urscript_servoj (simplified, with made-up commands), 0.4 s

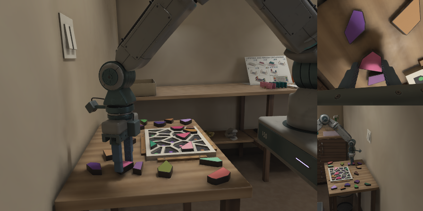R joints -30 48 -31 98 34 45 0, 592 70 25, -1 0 -100, -32 -95 0, 46. Torso joints 495. Base. Camera 494 641 288, 1 -98 -20, -100 0 -3
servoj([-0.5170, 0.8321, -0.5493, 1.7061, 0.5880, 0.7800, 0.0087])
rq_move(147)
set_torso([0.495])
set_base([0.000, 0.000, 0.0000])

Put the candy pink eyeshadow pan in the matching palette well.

servoj([-0.5250, 0.7585, -0.5869, 1.7429, 0.5557, 0.8177, 0.0288])
rq_move(161)
set_base([0.000, 0.000, 0.0005])
